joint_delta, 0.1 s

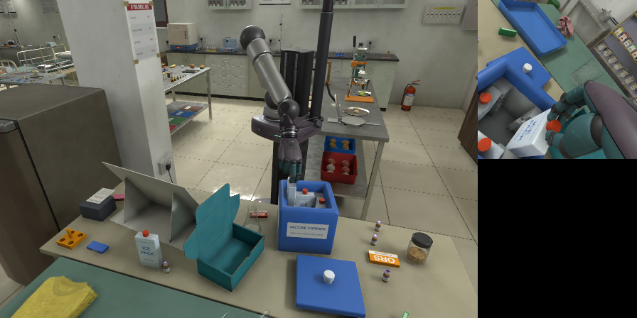R joints -4 35 49 106 -76 24 59, 453 366 257, 5 0 -100, 72 69 3, 10, tips 15 34 124, 24 59 125, 6 59 125, -10 43 56, -22 42 51. Torso joints 649. Base. Camera 1203 819 793, -64 -60 -47, -68 73 -1

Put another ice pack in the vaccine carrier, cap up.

R448528424512377454629490t501512496i498493497m499492496r500500500l501499501
